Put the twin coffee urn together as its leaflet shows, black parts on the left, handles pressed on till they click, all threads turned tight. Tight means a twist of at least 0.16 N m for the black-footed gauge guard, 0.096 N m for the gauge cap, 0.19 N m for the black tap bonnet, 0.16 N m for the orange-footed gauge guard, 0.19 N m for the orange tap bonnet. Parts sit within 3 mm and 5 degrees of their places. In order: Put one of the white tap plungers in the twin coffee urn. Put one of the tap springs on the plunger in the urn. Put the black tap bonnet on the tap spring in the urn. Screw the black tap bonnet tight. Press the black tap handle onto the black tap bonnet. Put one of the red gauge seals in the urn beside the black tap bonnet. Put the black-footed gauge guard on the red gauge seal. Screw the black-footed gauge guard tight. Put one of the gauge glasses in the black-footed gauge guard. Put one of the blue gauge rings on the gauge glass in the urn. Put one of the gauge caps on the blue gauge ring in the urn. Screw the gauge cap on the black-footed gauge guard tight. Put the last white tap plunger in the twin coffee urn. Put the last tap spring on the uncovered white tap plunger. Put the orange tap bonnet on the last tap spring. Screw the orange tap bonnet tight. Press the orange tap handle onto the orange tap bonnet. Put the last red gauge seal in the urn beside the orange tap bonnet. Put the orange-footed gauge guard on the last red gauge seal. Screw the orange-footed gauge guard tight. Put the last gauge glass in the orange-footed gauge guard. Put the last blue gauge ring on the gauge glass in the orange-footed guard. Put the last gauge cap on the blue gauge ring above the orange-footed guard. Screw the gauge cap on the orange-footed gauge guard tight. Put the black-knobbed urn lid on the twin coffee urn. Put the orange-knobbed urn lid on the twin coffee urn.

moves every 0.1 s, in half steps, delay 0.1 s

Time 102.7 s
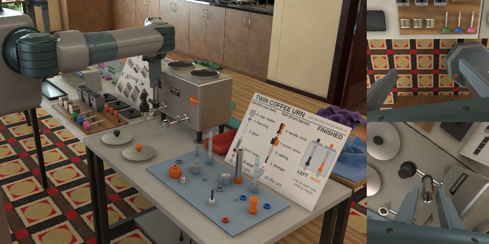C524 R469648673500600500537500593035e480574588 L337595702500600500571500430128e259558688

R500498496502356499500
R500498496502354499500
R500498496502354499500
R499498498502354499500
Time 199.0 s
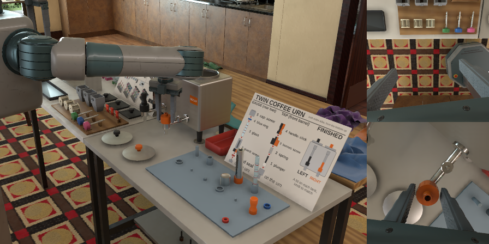C524 R483671630500600501592500461052e503585548 L337595702500600500571500430128e259559688

R499498498500500500460
R501498497501500502460
R499498498501500502460
R499498498502500499490
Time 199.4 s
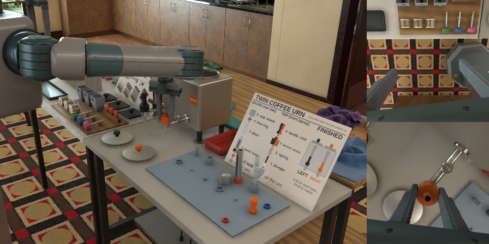C524 R483671630500600500592500462042e503585548 L337595702500600500571500430128e259559688

R499498498502500499490
R501498497500530500490
R501498497501576502500
R501498497500616500500e498508501
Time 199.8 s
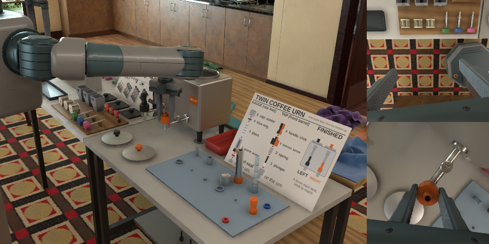C524 R483671630500600501589500454042e503585548 L338595702500600500571500430128e259559688

R501498497500636500500
R501498497500644500500
R499498498500646500500
R499498498500648500500e497510503
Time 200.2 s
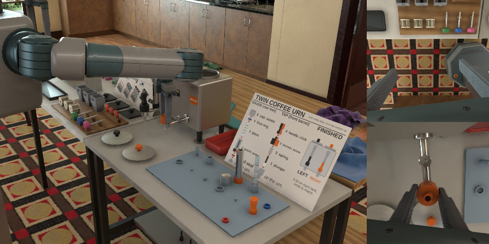C524 R483671630501600500531500405042e503587548 L337595702500600500571500430128e259559688

R499498498500648500500
R499498498500648500500
R499498498500648500500
R499498498500648500500
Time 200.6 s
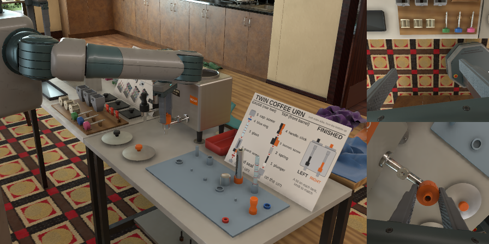C524 R483671630501600499449500414042e503589548 L337595702500600500571500430128e259559688

R499498498501648502500
R499498498501648502500e498510501
R499498498500648500500
R499498498500648500500
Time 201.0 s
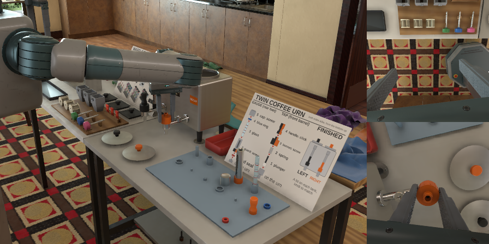C524 R483671630500600499402500482042e503591548 L337595702500600500571500430128e259559688

R499498498501648502500
R499498498501648502500
R499498498501648502500
R499498498501648502500
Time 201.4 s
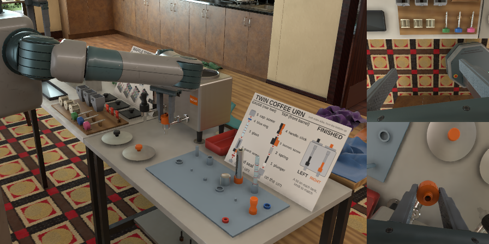C524 R483671630499600499422500563042e502594548 L337595702500600500571500430128e259559688

R499498498501648502500
R499498498501648502500
R499498498501648502500e497518497
R499498498501648502500
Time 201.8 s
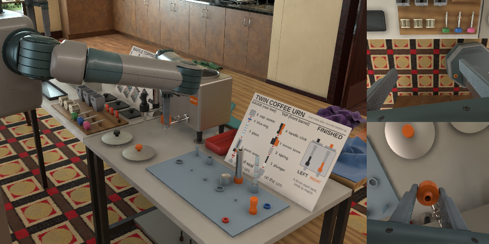C524 R483671630499600500507500600042e502598546 L337595702500600500571500430128e259559688

R501498497500622500500
R501498497500576500500
R501498497500510500510
R501498497500442500500
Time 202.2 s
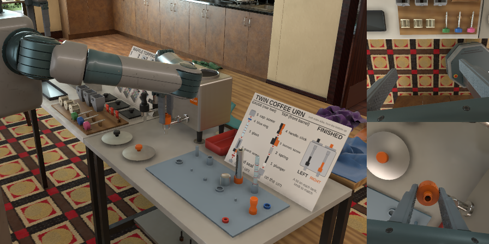C524 R483671630499600500555500584042e501600546 L337595702500600500571500430128e259559688

R501498497500394500500
R499498498501368502500
R498498496503358501500
R498498496502356499500e503478507
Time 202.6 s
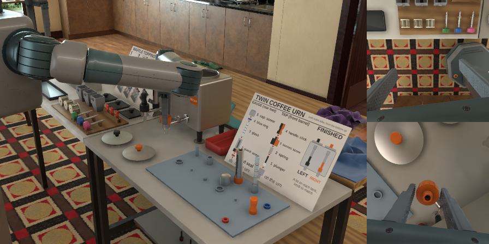C524 R483671630499600500501500600052e502598547 L338595702500600500571500430128e259559688

R498498496502356499500
R501498497502356499500
R501498497500356500500
R501498497500356500500
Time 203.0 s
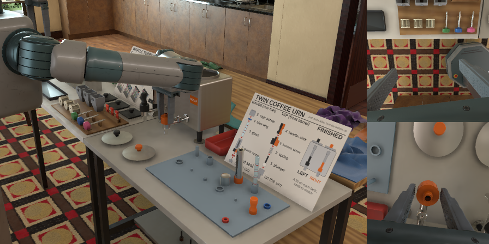C524 R483671630499600499420500560052e502594547 L337595702500600500571500430128e259559688

R499498498500356500500
R498498496500356500500
R501498497500356500500
R501498497502356499500e502482504
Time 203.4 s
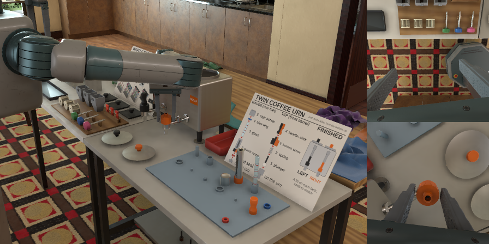C524 R483671630500600499402500481052e503592548 L337595702500600500571500430128e259559688

R501498497503356501500
R499498498501356502500
R501498497500356500500
R499498498500356500500
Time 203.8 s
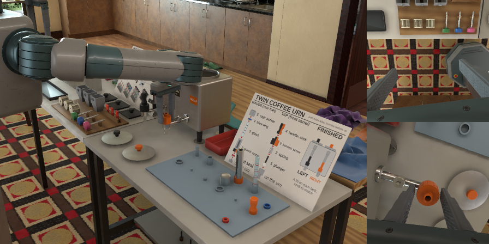C524 R483671630500600500449500414052e503589548 L337595702500600500571500430128e259559688

R499498498500356500500
R499498498500356500500
R501500497502356499500
R501498497502356499500e501488502
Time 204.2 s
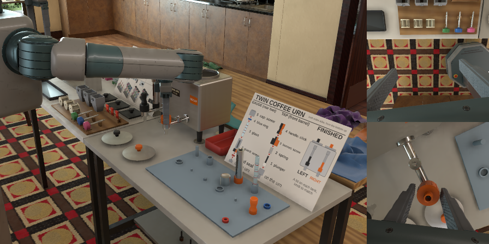C524 R483671630500600500519500402052e503588548 L337595702500600500571500430128e259559688

R501498497502358499500
R499498498500378500500
R498500496500422500500
R499498498500462500500
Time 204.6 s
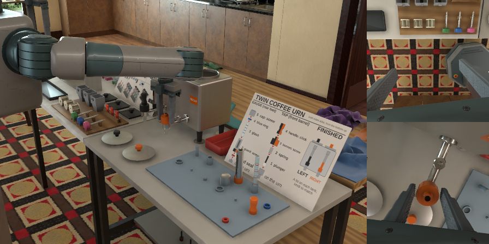C524 R483671630500600501584500446052e503586548 L337595702500600500571500430128e259558688

hold
hold
hold
R498498496500500500460
R498498496500500500460
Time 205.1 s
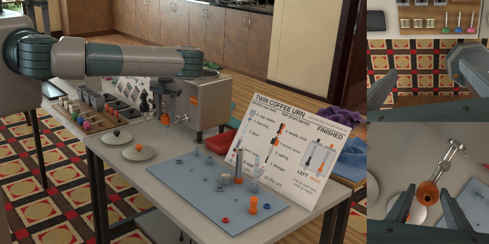C524 R483671630500600501587500451052e503585548 L337595702500600500571500430128e259558688

R499498498500500500460
R501498497500500500490
R501498497500506500490
R501498497500542500490
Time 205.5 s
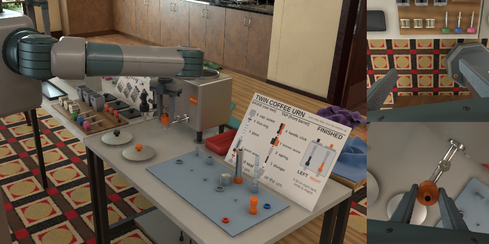C524 R483671630500600501587500451042e503585548 L337595702500600500571500430128e259558688

R501498497500586500500
R501498497500618500500
R501498497500634500500e498506505
R499498498500638500500
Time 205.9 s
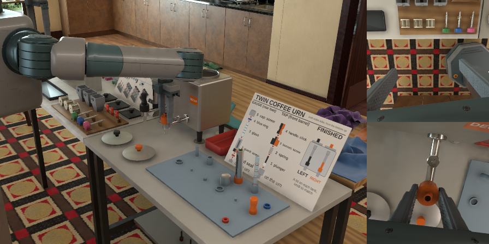C524 R483671630500600501546500411042e503587548 L337595702500600500571500430128e259558688

R499498498500640500500
R499498498500642500500
R499498498500642500500
R499498498500642500500
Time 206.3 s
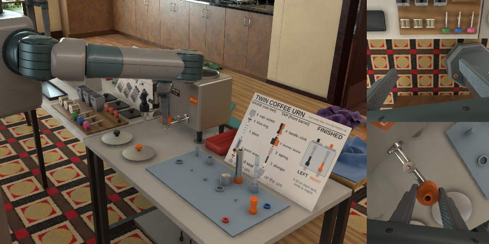C524 R483671630501600500477500403042e503588548 L338595702500600500571500430128e259559688

R499498498501642502500
R499498498501642502500e497510503
R499498498501642502500
R499498498501640502500
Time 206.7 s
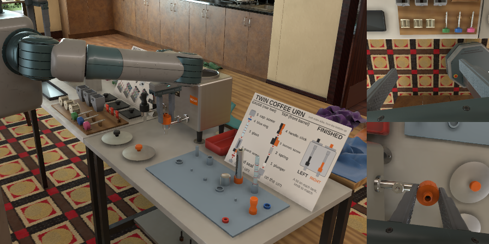C524 R483671630501600499408500460042e503590548 L337595702500600500571500430128e259559688

R499498498501640502500
R499498498501640502500
R499498498501642502500
R499498498501642502500
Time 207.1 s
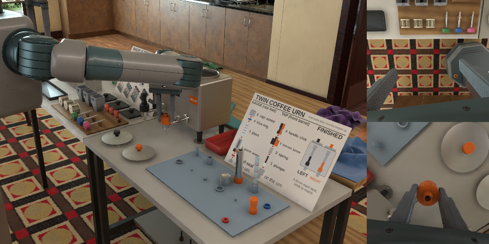C524 R483671630500600499408500539042e502593548 L337595702500600500571500430128e259559688

R499498498501640502500
R499498498501622502500
R499498498501600502500e498508501
R499498498501582502500
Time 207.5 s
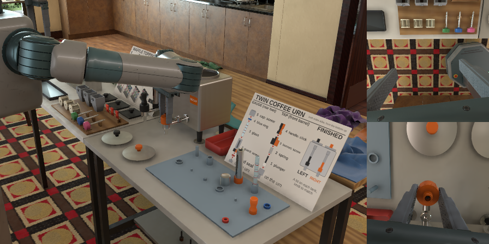C524 R483671630499600499457500590042e502596547 L337595702500600500571500430128e259559688

R499498498501572502500
R501498497501552502500
R501498497501530502500
hold
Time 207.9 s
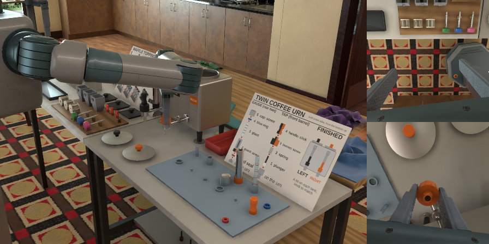C524 R483671630499600499486500599042e502596547 L337595702500600500571500430128e259559688

hold
hold
hold
R501498497502504499513
hold
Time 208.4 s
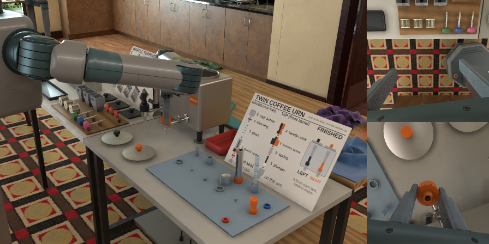C524 R483671630499600500489500599042e502597547 L337595702500600500571500430128e259559688

hold
hold
R499486498
R499456498
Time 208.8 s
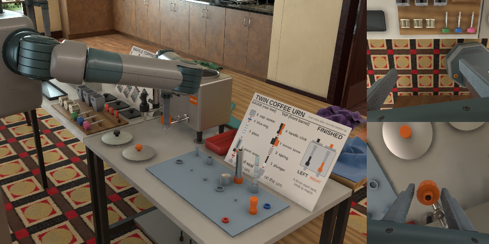C524 R483671630499600500491500600055e502597546 L338595702500600500571500430128e259559688

R502424495500488500489
R506400489500466500500
R518402468500438500500
R539426432500408500500
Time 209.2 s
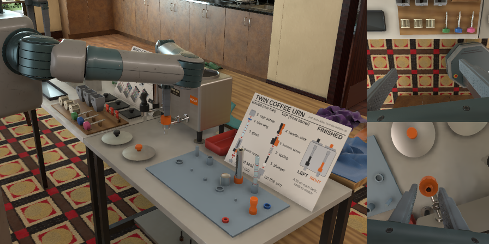C524 R483659629499600500480500598044e503591546 L337595702500600500571500430128e259559688

R561458398500396500500
R577488375500400500500
R583508363500406500500
R584522361500408500500
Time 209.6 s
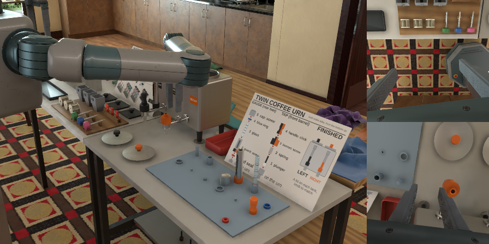C524 R494653613500600500431500572044e508585532 L338595702500600500571500430128e259559688

R584528361500406500500e503496362
R584532361498404501500e496496366
R584532361500402500500e489492371
R584532361500400500500
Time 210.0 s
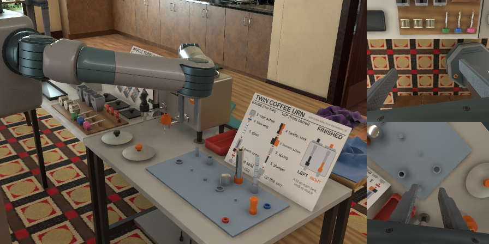C524 R508657590499600500403499525044e509585508 L338595702500600500571500430128e259559688

R584530361500400500500
R584532361500400500500
R584530361499400498500
R586530360501400497500
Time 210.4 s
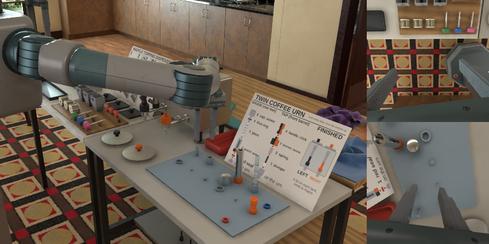C524 R522663567499600500405499469044e506584487 L338595701500600500571500430128e259559688

R584530361501398497500
R584530361500398500500
R584532361500404500500
R584532361500414500500
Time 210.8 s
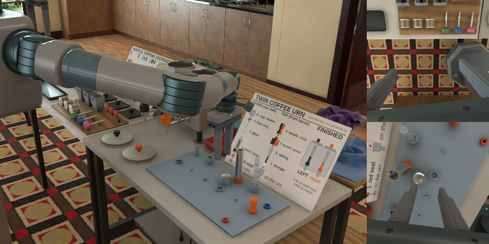C524 R537668544499600500438500421044e500583471 L338595701500600500571500430128e259558688

R583532363499420498500
R582534366499422498500
R572536377499416498500
R560538400501406497500e496500491
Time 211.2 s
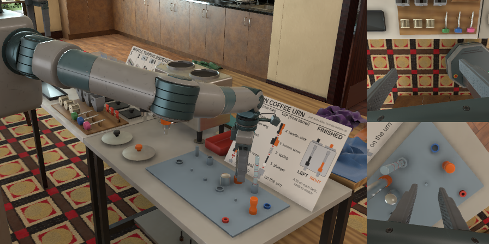C524 R552675519499600500487500401044e495583462 L338595701500600500571500430128e259558688

R542532428499414498500
R524518461499442498500
R510506482499470498500
hold
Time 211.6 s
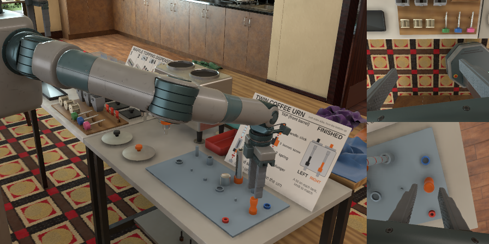C524 R558680511499600500524501403044e495583461 L338595701500600500571500430128e260559688

hold
hold
R497520499
R497540497500502500500
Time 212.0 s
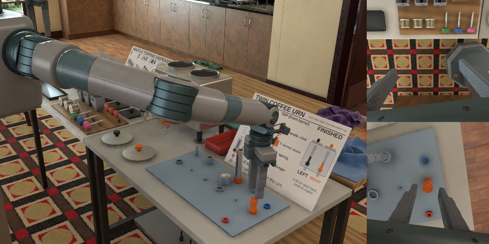C524 R558680510499600500526500404044e495583461 L338595701500600500571500430128e260559688

R495560498
R497564497499502498500
R496560500
R497550497
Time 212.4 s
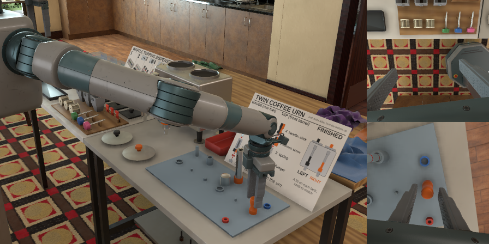C524 R558691510500600500525500403044e496586464 L338595701500600500571500430128e260559688

R497538499
R497528499
R498518501
hold
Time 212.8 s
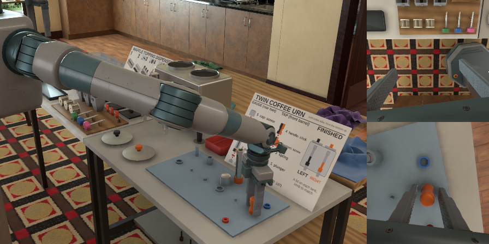C524 R557696510500600500525500403044e497588465 L338595701500600500571500430128e260559688

hold
hold
R497496499502500499460
R497496499502500499460
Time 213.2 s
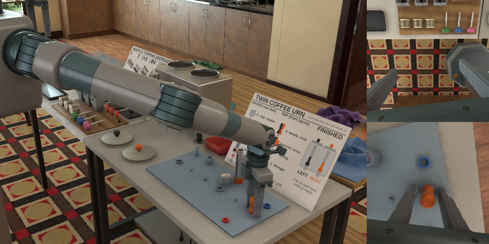C524 R558697510500600500525500403043e497589466 L338595701500600500571500430128e260559688

R499498498500500500471
hold
R500494500
R497468499
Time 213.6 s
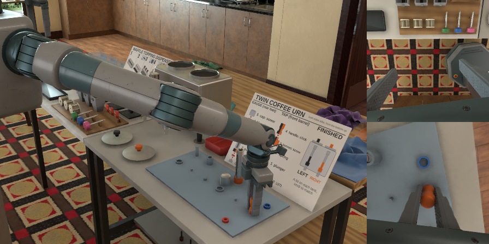C524 R558697510500600500525500403025e497589466 L338595701500600500571500430128e260559688

R497436499
R495402502502498499500
R489384509500494500500
R477386532500490500500
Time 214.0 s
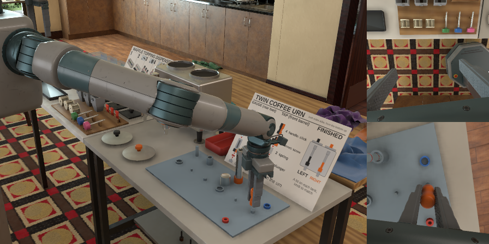C524 R557684510501600500527500404025e495584461 L338595701500600500571500430128e260559688

R461400559500488500500
R447430586501488502500
R436454602499490503500
R430472611499490503500e522498538
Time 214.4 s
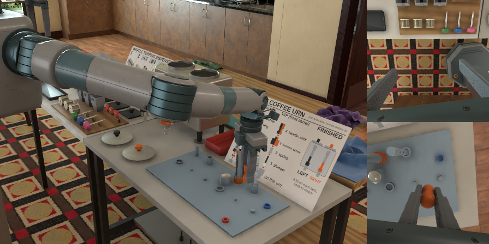C524 R550671523501600500533500406025e495581460 L338595701500600500571500430128e260558688

R427478615500490500500
R427480615500490500500
R427482615501490502500
R427482615501492502500
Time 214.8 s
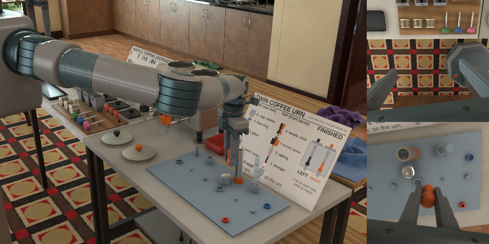C524 R538667542501600500538499408025e499581468 L338595701500600500571500430128e260558688

R427482615501492502500
R427482615500490500500
R427480615502490499500e529504583
R427480615502490499500
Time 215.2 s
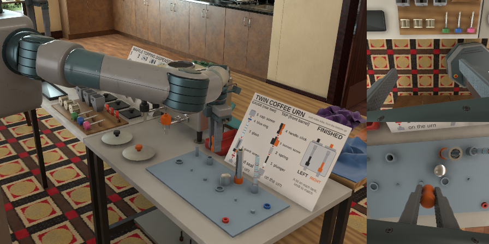C524 R527665559500600500542499409025e502583477 L338595701500600500571500430128e260558688

R427480615503490501500
R427482615501490502500
R427482615501490502500
R427482615500490500500
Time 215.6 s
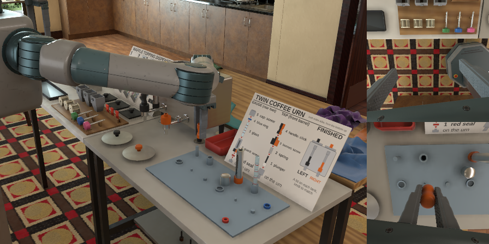C524 R514662581500600500548500412025e508584496 L338595702500600500571500430128e259558688

R427482615500490500500
R427480615500490500500e507500618
R429480614503492501500e502496624
R429480614502492499500
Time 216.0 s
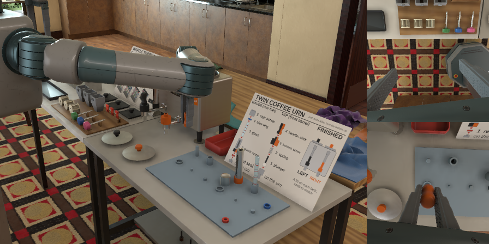C524 R502659600500600500553500415025e509585516 L338595702500600500571500430128e259558688

R428482612502490499500
R428484612500490500500
R430484611501492502500
R437496599501492502500
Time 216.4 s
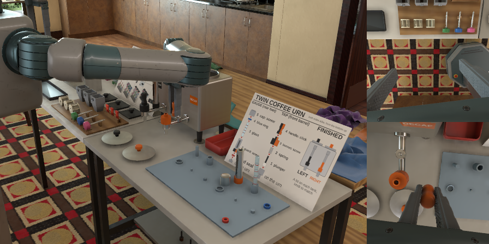C524 R490656619500600500557500418025e507584536 L338595702500600500571500430128e259558688

R450506578502492499500
R467510548
hold
hold
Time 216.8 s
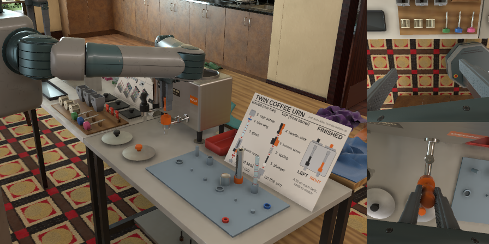C524 R483657630500600500560500420025e504586547 L337595702500600500571500430128e259558688

hold
hold
hold
R500506496500498500500
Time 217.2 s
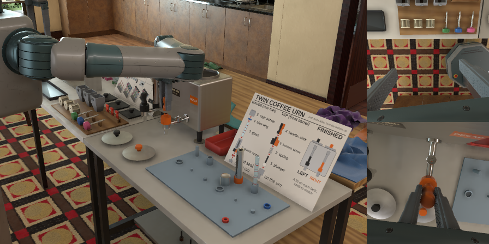C524 R483657630500600500560500420025e504586547 L338595702500600500571500430128e259558688

R499516494502498499500
R499522494
R500524496
R499524498
